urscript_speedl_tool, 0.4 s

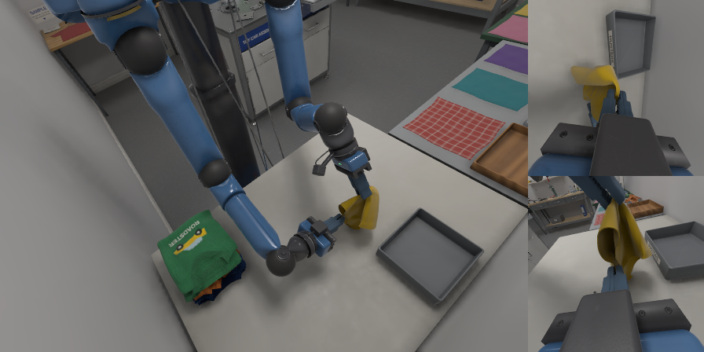R 108 697 357, 75 29 59, 61 1 -79, 3. L 172 601 386, 36 83 -43, 30 -54 -79, 8. Base. Camera 796, -13 78 61, 99 16 0

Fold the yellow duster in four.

speedl(in_tool([0.033, 0.003, -0.030, 0.00, -0.10, 0.00]), a=5) # right
rq_move(255) # right
speedl(in_tool([0.000, 0.000, 0.001, -0.02, -0.13, -0.09]), a=5) # left
rq_move(241) # left
set_base([0.000, 0.000, 0.000])
